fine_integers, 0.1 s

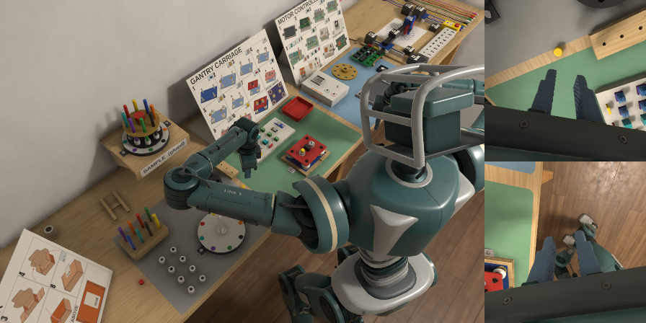R 372 -270 970, 0 0 -100, -65 -76 0, 26. L 401 240 927, 1 -1 -100, 98 -20 1, 24. Base. Camera -307 539 1946, 58 -23 -78, -37 -93 0
37193,-27008,96960,29434,-10977,-71,2574,40137,24042,92660,24159,19822,-21,2442,0,0,0

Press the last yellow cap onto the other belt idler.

37207,-27026,96906,29432,-10971,-69,2574,39983,25121,89740,24293,19878,136,2442,0,-13,-1
